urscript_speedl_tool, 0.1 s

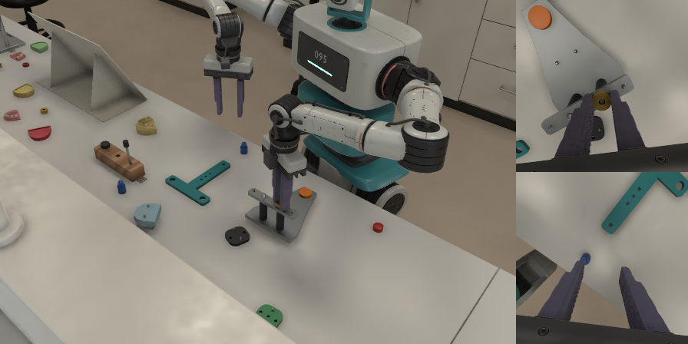R -74 798 1282, 0 100 0, -98 0 18, 49. L 65 850 949, 0 100 -1, 46 -1 -89, 23. Base. Camera 966, 1 62 78, 100 -1 0

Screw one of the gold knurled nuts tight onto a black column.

speedl(in_tool([0.000, 0.000, 0.000, 0.00, 0.00, 0.00]), a=5) # right
rq_move(157) # right
speedl(in_tool([0.000, 0.000, 0.000, 0.01, -0.01, 2.11]), a=5) # left
rq_move(255) # left
set_base([0.000, 0.000, 0.00])
